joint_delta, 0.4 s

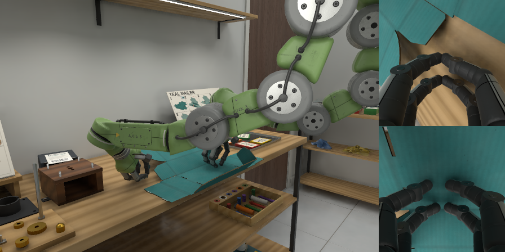R joints -20 -4 47 63 37 -121 -30, 523 -53 18, 15 -2 -99, 0 100 -2, 16, tips 19 -20 144, 18 12 143, -18 10 142, -18 -10 142. L joints 21 17 36 36 78 -106 -56, 623 222 28, 28 -64 -72, -29 65 -70, 0, tips 18 5 147, 18 -6 147, -18 -5 147, -18 6 146. Torso joints 720. Base. Camera -120 741 377, 69 -70 -20, -72 -70 -1

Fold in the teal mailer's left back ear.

R502500485502492528486516t499495504i500511504m500513504r500487504 L495498498505491515503500t500497498i500506498m500504498r500495498 T499 B500500500
